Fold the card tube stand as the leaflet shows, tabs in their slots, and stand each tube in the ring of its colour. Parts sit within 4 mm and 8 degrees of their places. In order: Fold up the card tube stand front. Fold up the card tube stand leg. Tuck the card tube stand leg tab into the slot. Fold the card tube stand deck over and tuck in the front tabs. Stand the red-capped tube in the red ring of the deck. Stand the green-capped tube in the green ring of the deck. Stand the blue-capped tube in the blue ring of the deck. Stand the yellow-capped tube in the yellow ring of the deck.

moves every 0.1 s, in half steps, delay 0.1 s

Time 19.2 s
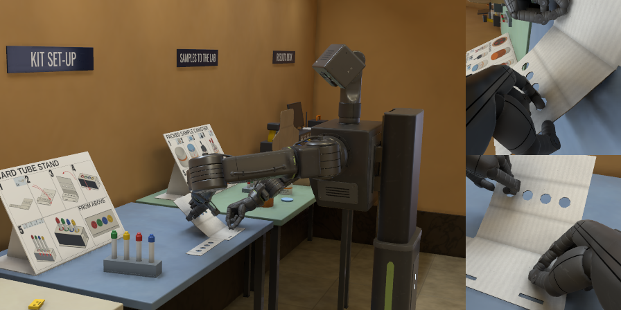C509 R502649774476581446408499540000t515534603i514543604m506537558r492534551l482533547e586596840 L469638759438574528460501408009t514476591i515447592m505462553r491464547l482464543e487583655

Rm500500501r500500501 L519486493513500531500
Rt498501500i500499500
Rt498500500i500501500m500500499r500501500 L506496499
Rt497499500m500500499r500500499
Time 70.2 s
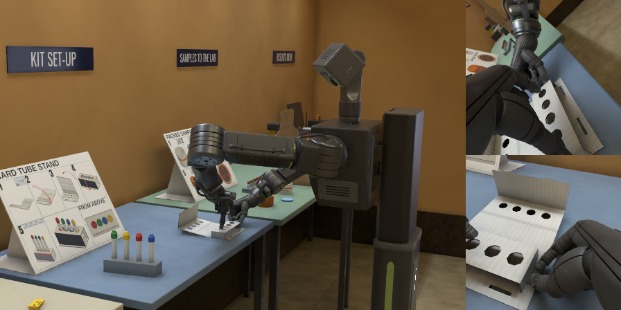C509 R505648782479581445407500536000t513530604i513549606m505536563r491534555l482533550e593590842 L497634755506599516466517407058t513507604i513411604m505463562r492466555l482467550e486556664

Rt491493501 L474460522478466498500e519418554
L469462523478464498500e521426553
Rt490493501 L467460525478464498500e525430555
R502512498 L467460525478464498500e525440553
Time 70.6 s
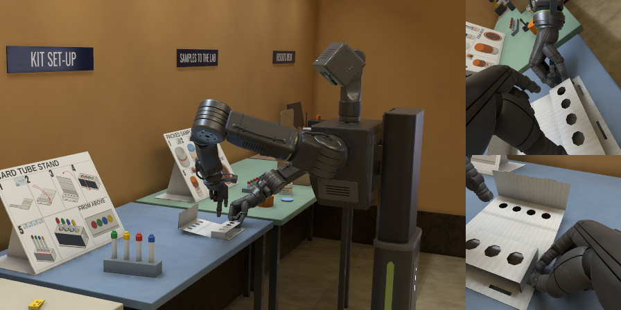C509 R505648782479580445407500536000t513530604i513549606m505536563r491534555l482533550e593591842 L492627758505600504484505401061t513510603i513411604m505463562r492466555l482467550e489543672

Rt490493500 L467462525478464498500e525448551
L467464525478464498500e522460547
R502510498 L469466525480466498500e517472542
R502510498 L472468521482470499500e512482533
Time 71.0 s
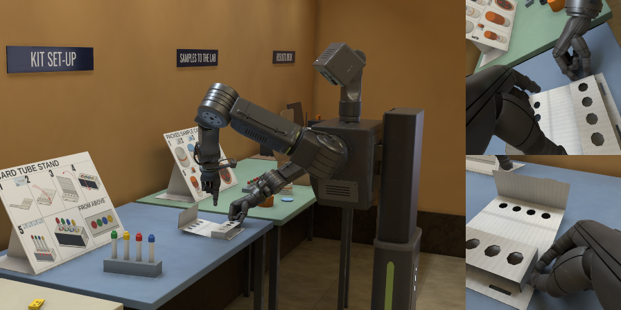C509 R505648782479580445407500536000t513530604i513548605m505536563r491534555l482533550e593591842 L487621762507599493505492400061t513510603i513411604m505463562r492466555l482467550e493536680

Ri500501500 L481476517486478499500e508492524
L486484510492486501500e505496515
Rt489493501 L493492503496492501500e503500509
L498496500
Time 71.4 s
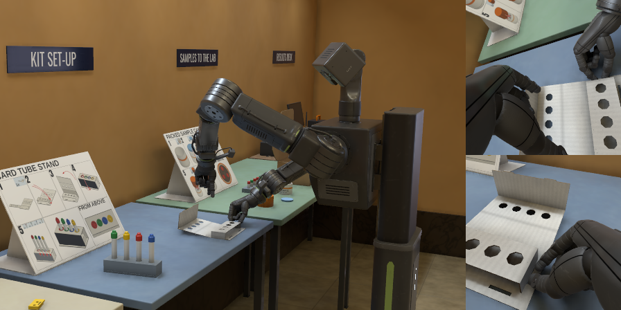C509 R505648782479580444407500536000t513530604i513548605m505536563r491534555l482533550e593591842 L483617764509599486518485403061t513510603i513411604m505463562r492466555l482467550e494534684

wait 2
R502512498t489492500
hold
Rt488492500
Rt488492500 L500500498
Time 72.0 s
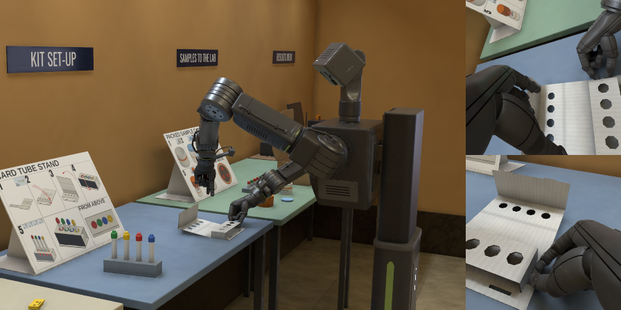C509 R505648782479580444407500536000t513530604i513549605m505536563r491534555l482533550e593591842 L483617764509599486519484403061t513510603i513411604m505463562r492466555l482467550e494534684

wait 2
L500500498m500500501
Li501500500m499500510r500501504l500500501
Li503500500m498489528r500500520l501502512
Li504499500m498463539r498480541l499492532
Lm499452530r497452541l495464539
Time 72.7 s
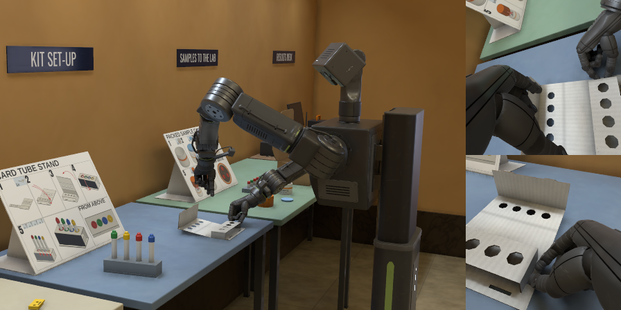C509 R505648782479580444407500536000t513530604i513549605m505536563r491534555l482533550e593591842 L483617764509599486519484403066t513510603i516413605m504452592r491465579l483469565e494534684

Rt487492500 Lm500464513r497450524l493448523
Li501499500m500481501r500469506l496458504
Lm500491500r501485498l499479495
Lr501492498l500491496
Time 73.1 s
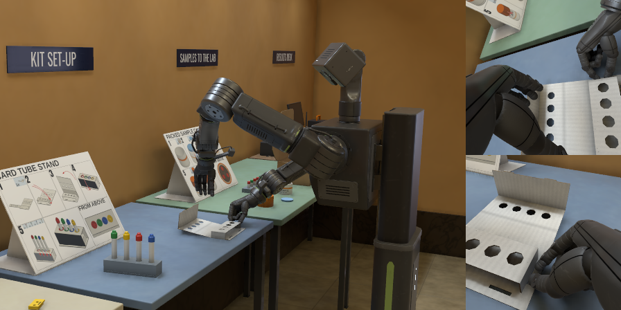C509 R505648782479580444407500536000t513530604i513549605m505536563r491534555l482533550e593591842 L483617764509599486519484403081t513510603i517411604m503413605r489416603l477417588e494534684

Ll500495497
Rt488492500 L500500500t500499500i500501500m500500499r500498500l500498499
L495500505498496498500
L490502512496492497500t500497501i500502501m500503500r500503500l500501500e494516513
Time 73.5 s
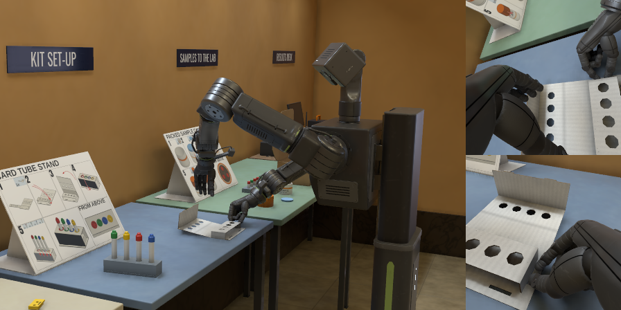C509 R505648782479580444407500536000t513530604i513549605m505536563r491534555l482533550e593591842 L483617764509599486519484403081t513510603i518412604m503411605r490410602l477414587e494534684

L479504525493482495500e493524527
L471506537489474494500t500495501i500505501m500503500r500501500e491536539
L463508546487468492500t500494501i500503501m500501500r500503500l500502501e492544554
L458508553485464491500t500485502i500506501m500503500r500506500l500504502e495552560
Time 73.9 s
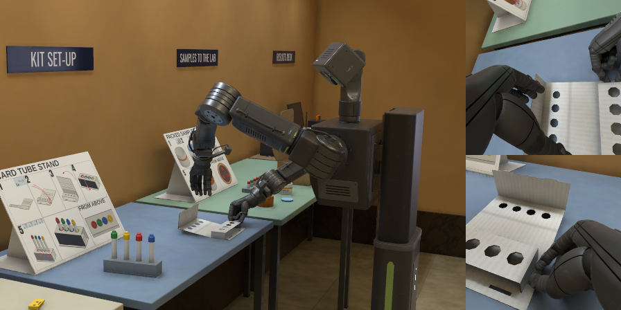C509 R505648782479580444407500536000t513530604i513549605m505536563r491534555l482533550e593591842 L479618769515597481530478407077t513504605i517416606m503414605r490414602l477415587e493539689

Rt488493500 L456508555486462489500t500497500i500503500m500505500r500504500l500504502e500556567
L456508555486462489500t500498499m500505500r500505500l500504502e503562572
L458510553486462489500t500501499i500501499m500505500r500505500l500503502e509566575
Rt489493501 L460514552485462491500t500498499i500502499m500505500r500505500l500504502e516570580
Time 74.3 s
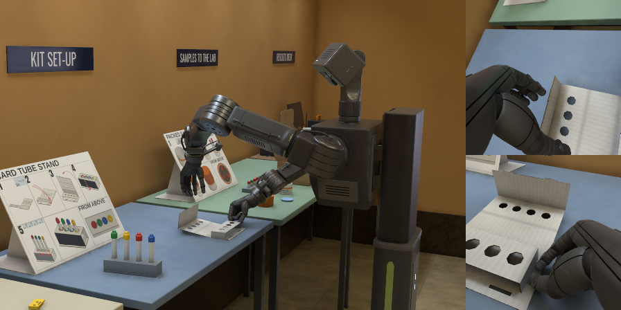C509 R505648782479580444407500536000t513530604i514549605m505536563r491534555l482533550e593591842 L472619779526594477548467418066t513499605i517420606m503420605r490421602l477420590e493549701

L468518545485464491500t500497500i500503500m500505500r500505500e523570577
L473524538485466491500t500497500i500505500m500505500r500504500l500503501e529576576
L483540529489474494500t500494500i500503500m500501500e527580566
Rt489493500 L489558525491480494500t500485499i500507500m500503500r500502500l500502501e534586561
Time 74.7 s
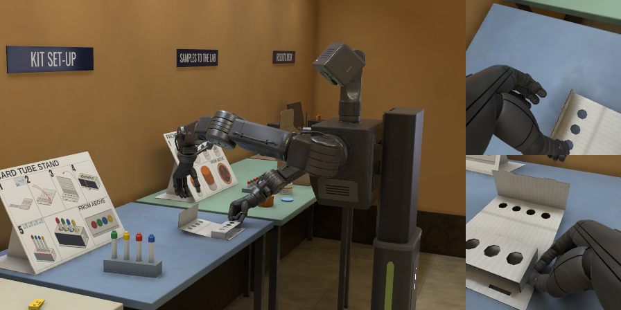C509 R505648783479580444407500536000t514530604i513549605m505536563r491534555l482533550e593590842 L467623786536590476560458432057t513495604i517425605m503425605r490426602l477424591e497562714

L497574516494488497500t500499500i500502500e532582550
L504580509494490497500i500502500e530576538
L509578504e523568529
L512574500496494497500e526560525
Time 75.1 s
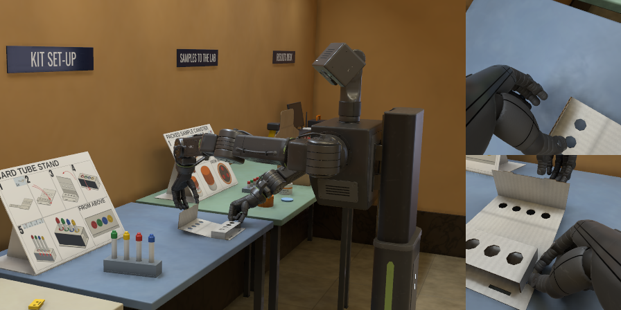C509 R505648783479580444407500536000t514530604i514548605m505536563r491534555l482533550e593590842 L467635788540588475564454438052t513492604i517428605m503427605r490427602l477425592e502574720

L517560497e511544508
L519546493498496500500e496528491
Rt489493501 L519524493e484514477
L518510491e480506474
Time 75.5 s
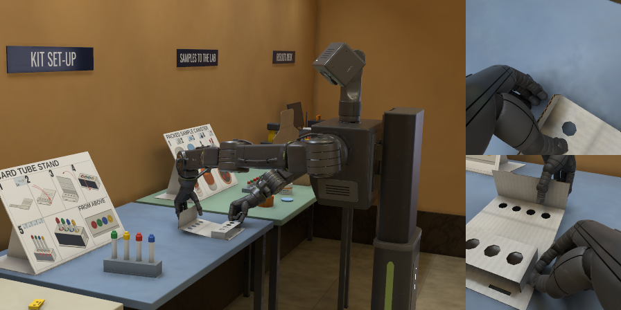C509 R505648782479580444407500536000t514530604i514549605m505536563r491534555l482533550e593591842 L470644788541588474564452440053t513493604i517428605m503427605r490427602l477425592e502580720

L518502491e480504474
L518500491e484502477
Rt490493500 L518494491e484500477
L516488491e485498479
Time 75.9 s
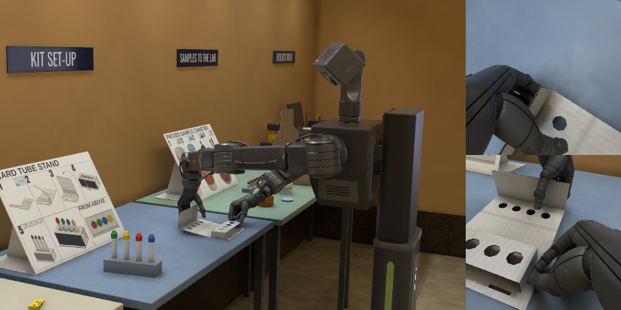C509 R505648783479580444407500536000t514530605i513549605m505536563r491534555l482533550e593590842 L473644787541588475565453440053t513493604i517428605m503427605r490427602l477425592e499580716

L516480493
L514472492t500501500i500499500
Rt490493501 L514468492
L512464492m500499500r500499500l500499500
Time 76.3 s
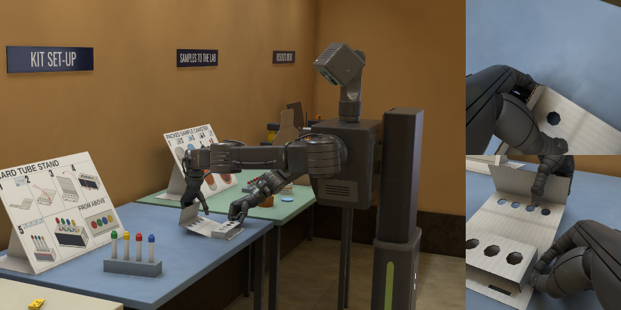C509 R505648783479580444407500536000t514530604i514548605m505536563r491534555l482533550e593591842 L475641786541588475565453440054t513494604i517427605m503427605r490427602l477425592e496578712

L511466494
L509470494
L507478495
L505488497
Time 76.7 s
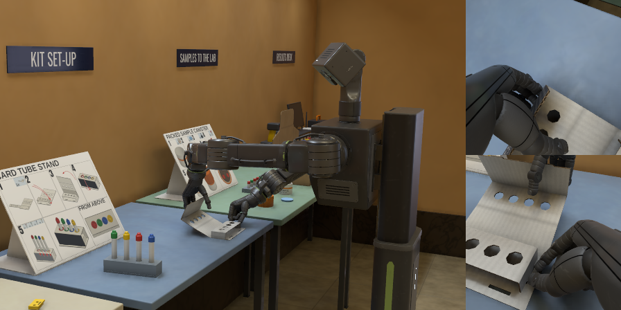C509 R505648783479580444407500536000t514530605i514549605m505536563r491534555l482533550e593590842 L477636785541588475565453440055t513494604i517427605m503427605r490426602l477425592e495576710

Li501500500
Ri499500500
hold
Li500501500
L505494495t500504500i500497500m500497500r500497500l500497499
Ri499501500 L514484490502502502500
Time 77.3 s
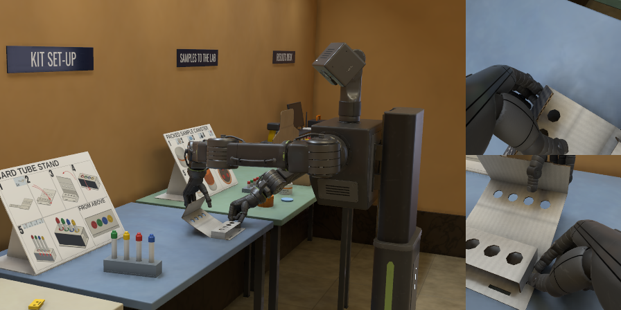C509 R505648783479580444407500536000t514530605i513548605m505536563r491534555l482533550e593590842 L477635785541588475565452440057t513495604i518426605m503426605r490425602l477424592e495575710

L525468484503502505500t500505500i500495500m500496500r500496500l500496499e482468474
Rt491492500e496506497 L538456478503502507500t500506500i500493500m500494500r500494500l500495498e482448464
L549450474503502509500t500504500m500496500r500496500e481442458
L558452470504502511500t500508500i499493499m500492500r500492500l500493497e483444458
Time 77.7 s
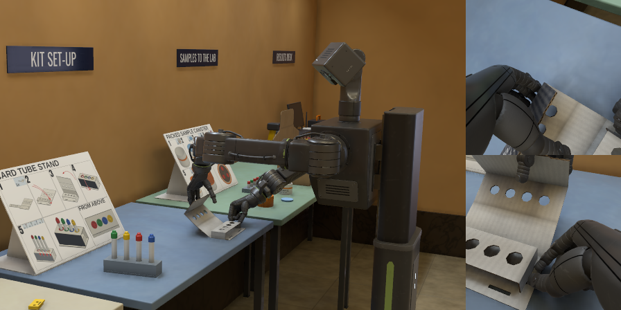C509 R505648783479580444407500536000t514530604i513548605m505536563r491534555l482533550e593590842 L482629782537590476566456439071t512502604i518416605m503420605r490419602l477419589e491568704

Ri499501501 L563458469506502513500t500504500m500496500r500496500l500496498
L569464468505502515500t500507499i500494498m500492500r500493500l500494497
Rt491494501i499502501 L573472466507502519500r500495500
R503510496 L577482465508502522500
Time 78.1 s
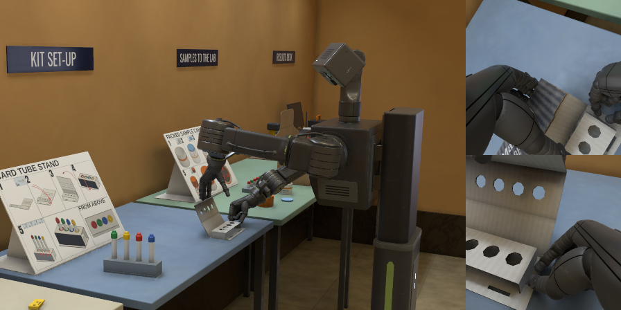C509 R505648783479580444407500536000t513529604i513547606m505536563r491534555l482533550e593591842 L493623777528594479569465437081t512509604i517407602m503411605r490411602l477413586e489560697

Ri499503500 L579492465510504526500
Rt491495501 L581506466511504528500i501503501e505470497
Ri499503500 L577520467511506530500i500505502e508476510
L570532470510506532500i500506502e512478523
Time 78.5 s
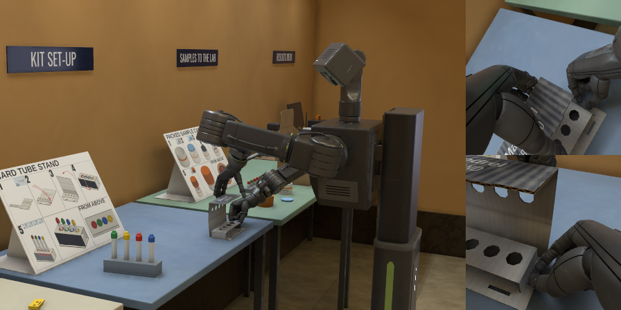C509 R505648783479580444407500536000t513530605i513549605m505536563r491534555l482533550e593590842 L506623772511598485572481434081t512510603i518408603m503410605r490410602l476412586e490554695

Ri499500500 L556538473509512528500i500507502e513484527
Ri500499500 L538540482502522521500i500508502
L519540487496532513500i500509503
Rt492494500 L503536492492536511500i501509503
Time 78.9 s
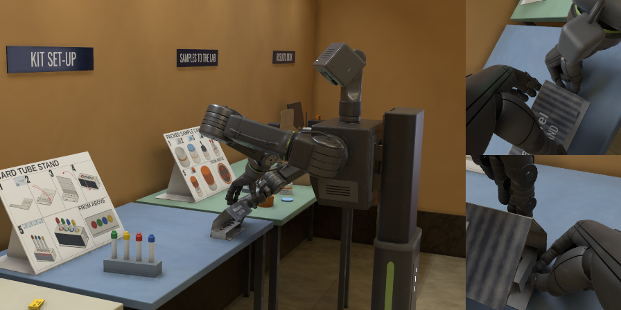C509 R505648783479580444407500536000t513530605i513549606m505536563r491534555l482533550e593590842 L513629769495599487567494426081t512510603i517414605m503410605r490410602l476412586e492553699

L493528495493532507500i501508502
L486518499i501506501
L484510501i500505501
L483506503
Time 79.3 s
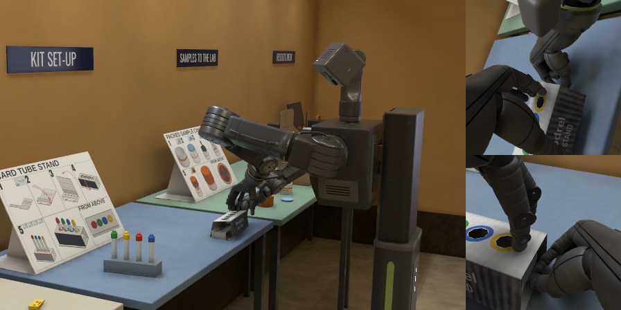C509 R505648783479580445407500536000t513530604i513549605m505536563r491534555l482533550e593590842 L511633769490598485556493417081t512511603i518421606m503410605r490410602l476412586e491554698

L486504501
Rt492495500 L491502503500500500500i499500500
hold
L498500500i499498500
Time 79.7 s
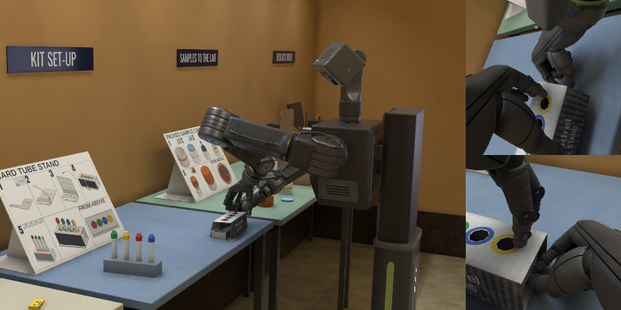C509 R505648783479580445407500536000t513529604i513548605m505536563r491534555l482533550e593590842 L509633769490598486556493417081t512510603i517423607m503410605r490410602l476412586e491555698

Li499497499
Rt492496501 Li500497499
Ri500501500 Li500496499
hold
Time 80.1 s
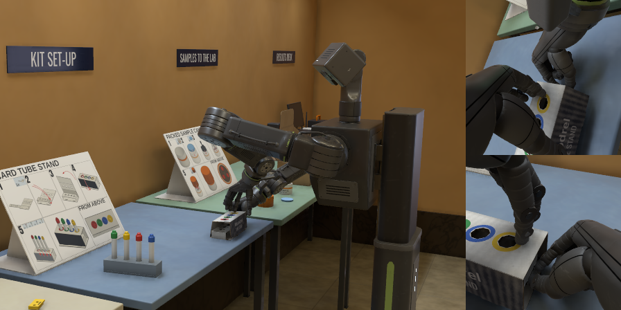C509 R505648783479580445407500536000t513530605i513549605m505536563r491534555l482533550e593590842 L509633769490598486555493417081t512510603i517421606m503410605r490410602l476412586e491555698

L496500499
R500512498 L491500503i501498500
L489498502
L491500503
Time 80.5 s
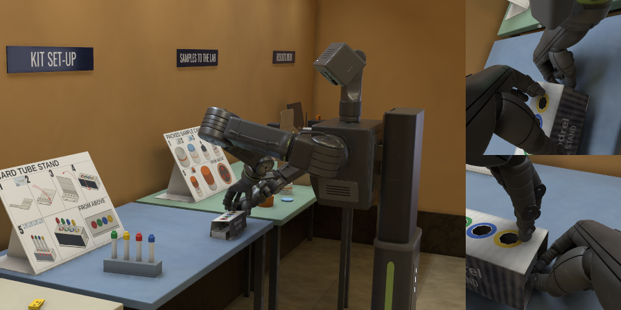C509 R505648783479580444407500536000t514530605i513549605m505536563r491534555l482533550e593590842 L508633770490598486555493417081t512510603i517418606m503410605r490410602l476412586e491555698

hold
Li501499499
hold
hold
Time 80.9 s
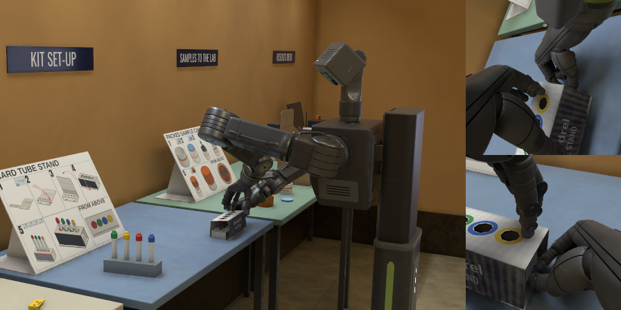C509 R505648783479580444407500536000t514530605i513549605m505536563r491534555l482533550e593590842 L508633770490598486555493417081t512510603i517418605m503410605r490410602l476412586e490555697

Li501499500
L498504498i501501501
L500506498
hold
Rt492495500 Li501501500
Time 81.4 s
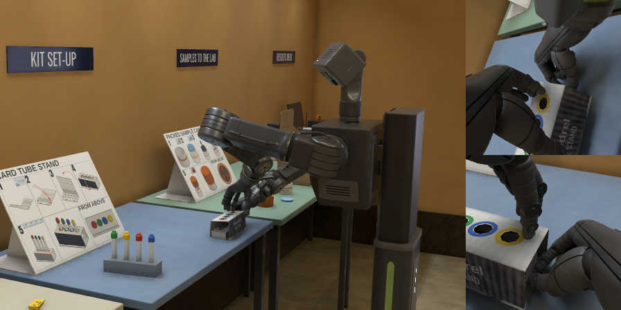C509 R505648783479580444407500536000t514530605i513549605m505536563r491534555l482533550e593590842 L508633770490598486555494417081t512510603i518418606m503410605r490410602l476412586e490555698

hold
L498504498
Rt492496500
hold
Li500501500
L500504500i500502500
hold
Li500503501
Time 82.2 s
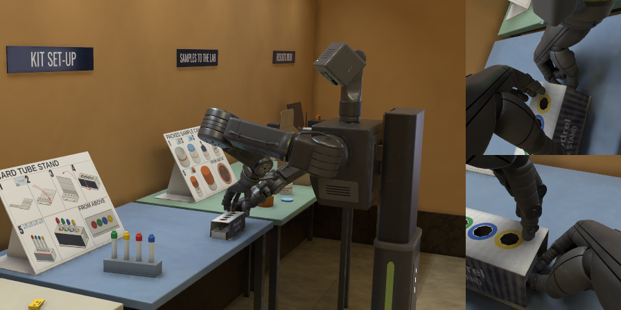C509 R505648783479580445407500536000t514529604i514548605m505536563r491534555l482533550e593590842 L508633770490599486555494417081t512510603i518418605m503410605r490410602l476412586e490555698

L498504498i500504502
hold
Rt491497501i499501501 L496504497i501503500
L494504501i501502500
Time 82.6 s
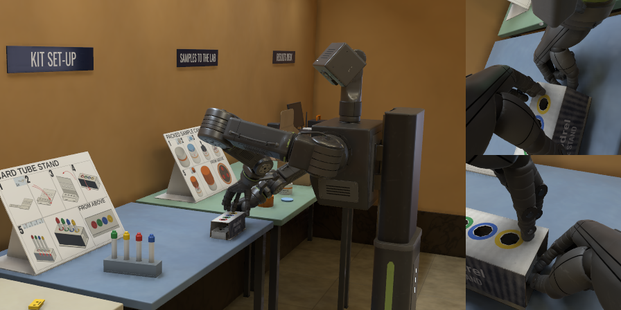C509 R505648783479580445407500536000t514529604i514548605m505536563r491534555l482533550e593590842 L508633770490599486555494417081t512510603i517419607m503410605r490410602l476412586e490555698

L492504501i501501500
Rt492497500 Li501500500
hold
Li500500499
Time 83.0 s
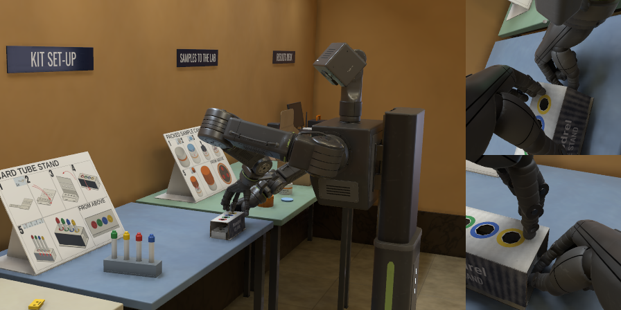C509 R505648783479580444407500536000t514530605i513548606m505536563r491534555l482533550e593590842 L507633770490599486555494417081t512510603i518418606m503410605r490410602l476412586e490555697

hold
hold
R500496498i499502500 Li500503502
R502494500 L500504498i500505502
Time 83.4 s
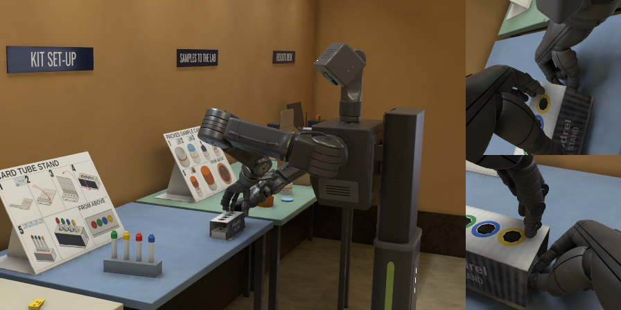C509 R505648783479580444407500536000t514530605i513548606m505536563r491534555l482533550e593590842 L507633770490599486555494417081t512510603i517417605m503410605r490410602l476412586e490555697

R506492509t492496499 L500506498i501504501
R512492523502500500500t495497499i500500499
R515490529t503501500i500499500 L503504496i502503500
R513490531t506503500
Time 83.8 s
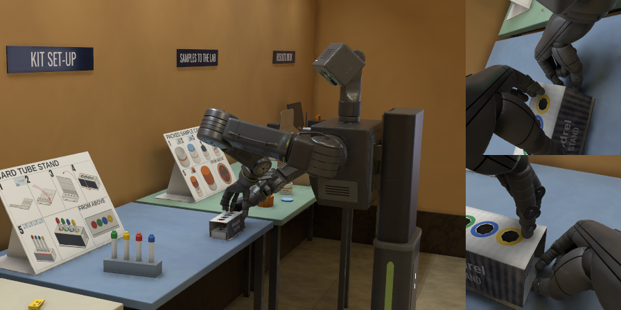C509 R506647785479581445407500536003t506527604i513549605m505536563r491534555l482533550e596588843 L507634771490599486555494417081t512510603i516417606m503410605r490410602l476412586e490555697

R508494522
Li502504501
Li502505502
hold
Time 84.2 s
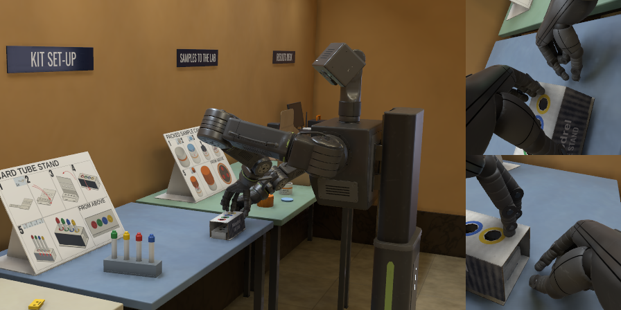C509 R507646789479581445407500536000t512530604i513549606m505536563r491534555l482533550e598587843 L507633771490599486556494417081t512510603i517418606m503410605r490410602l476412586e490555697

hold
Li502504500
R504500499502504500500t501497500i500503499 Li502503500
R506498499502510500500 Li502502500
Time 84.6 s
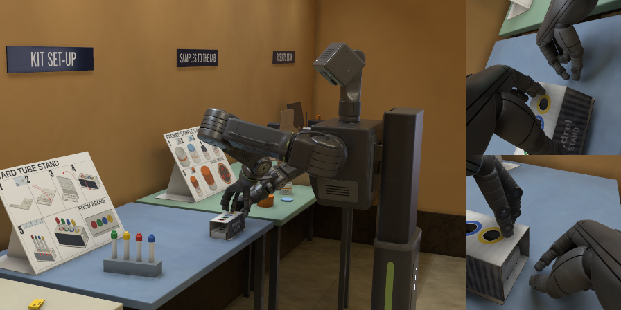C509 R507646789479581445407500536000t512530604i513549606m505536563r491534555l482533550e598587843 L507633771490599486556494417081t512510603i517419606m503410605r490410602l476412586e490555697

R512498500502518502500t500495500i499505500
R516494501503528505500t500492500i499509500
R521496498503534507500t500495500i499506500 Li501502501
R521494496503538507500t500491500i500509500 Li501503501
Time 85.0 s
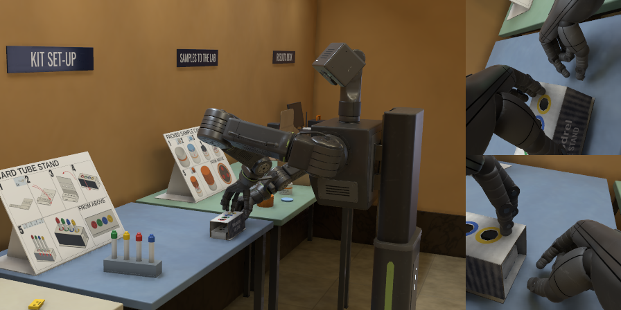C509 R509646789472581449411498546010t512523604i513555605m505536563r491534555l482533550e601590843 L507633771490599486556494417081t512510603i518418606m503410605r490410602l476412586e490555697

R521496485503534507500t500497500i500504500
R520500469501524504500t500492500i500508500
R512502457t500493500i500507500
R498504455e465524490 Li501502500
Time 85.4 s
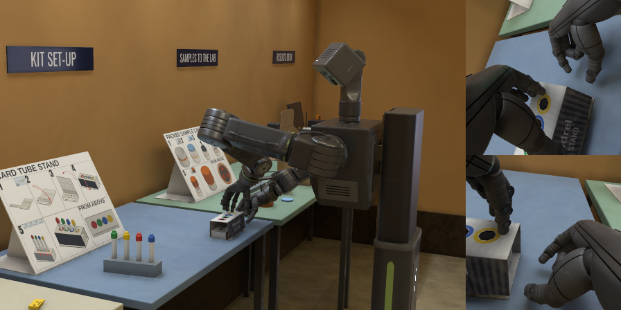C509 R512645787461581456421495561022t512516604i513563605m505536563r491534555l482533550e601595841 L507633771490599486555494417081t512510603i517418606m503410605r490410602l476412586e490555697

R484502465
R477500482
R478500496
R486500501
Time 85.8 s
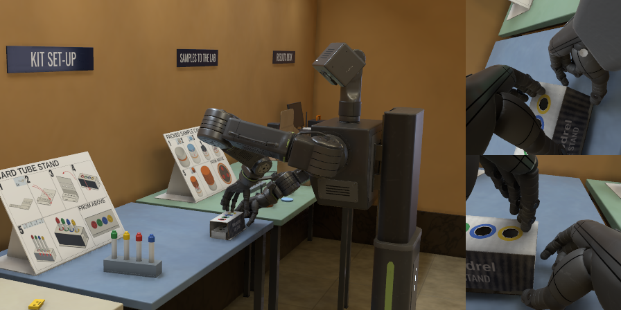C509 R510646782460581457422495562028t512511604i513567605m505536563r491534555l482533550e596597840 L507633770490599486555494417081t512510603i517418606m503410605r490410602l476412586e490555697

R491500503 Li501503501
hold
R496498501 Li501504501
R494498501
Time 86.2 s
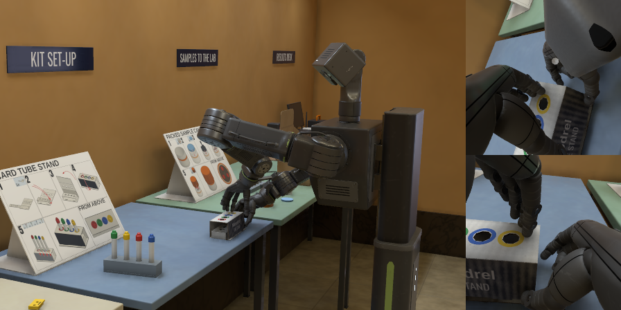C509 R508646782461581456421495562030t512510604i513567605m505536563r491534555l482533550e595597840 L507633770490599486556494417081t512510603i517418606m503410605r490410602l476412586e490555697

R494500501t501502500
R494500501t501503500
Rt502504500
Rt502505500 Li502504501
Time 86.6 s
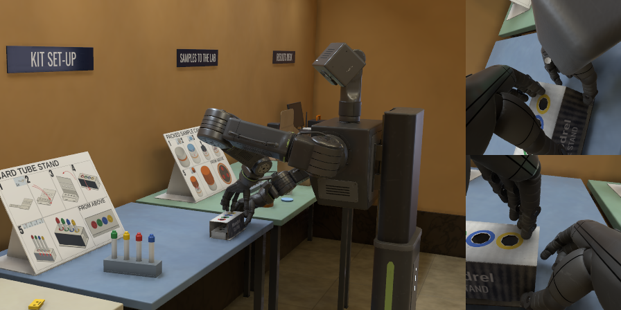C509 R507646783461581456421495562031t512508604i513567605m505536563r491534555l482533550e594597840 L507633771490599486556494417081t512510603i517418606m503410605r490410602l476412586e490555697

hold
Rt501506500
hold
hold
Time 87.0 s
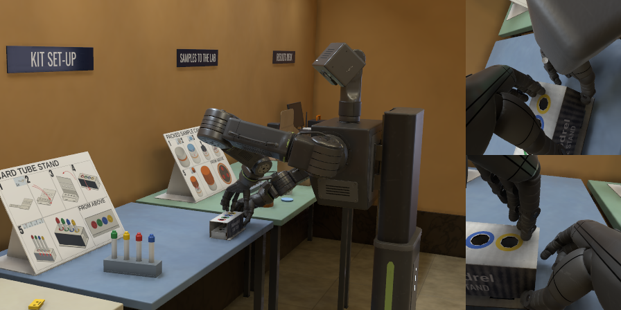C509 R507646783461581456421495562029t513510604i513567605m505536563r491534555l482533550e594597840 L507633770490599486556494417081t512510603i517418606m503410605r490410602l476412586e490555697

R512498500 L500498498
R523494506502502502500 L500490498
R530480524 L500484498
R529462542500498500500t500500501 L502476498498500500500
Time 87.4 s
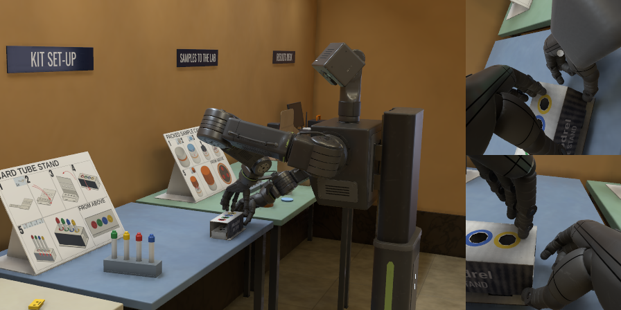C509 R510645784460581457422494562025t513514604i513567605m505536563r491534555l482533550e598596841 L507633771490598486556493417081t512510603i519421607m503410605r490410602l476412586e490555697

R522442557498488498500t500498500 L502468498i499493498
R516430560499474496500t500497500 L499456494i499490498
R508420556497464493500 L489440480500498500500i499491498
R501416551497458493500 L479424458502494498500e498450441
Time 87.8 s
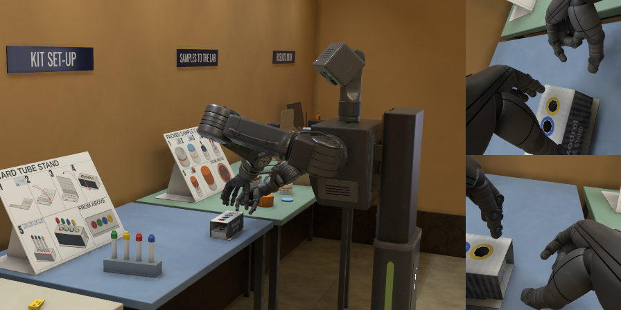C509 R513635794467582452415496553028t513511605i513567605m505536563r491534555l482533550e608584844 L506626770490598485556493417081t512510603i518412605m503410605r490410602l476412586e491551695

R488418545501458494500 L466424429504490499500e494450409
R475426540509460497500 L454430406505488497500e493458383
R459436533519462497500 L446440393505486497500e495470369
R450446528525464498500 L443444388505484497500e503478360
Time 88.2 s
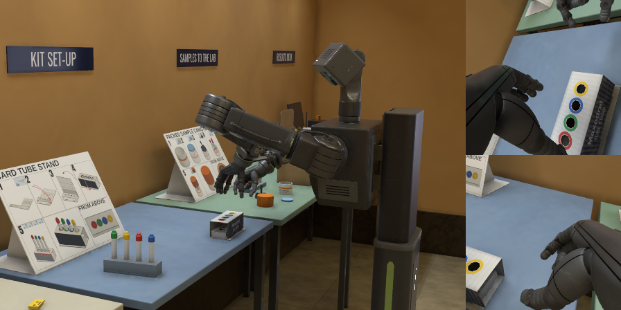C509 R510622801481584450405497532028t513511605i513567605m505536563r491534555l482533550e610576845 L500614757492599487561495421081t512510603i518411604m503410605r490410602l476412586e489543677

R443454524529466499500 L441446388505484497500e513484358
R439458524531466499500 L441446388505484497500
R437458523533466500500 L443444386504486499500
R435456523535466500500e421478496 L443444386504484499500
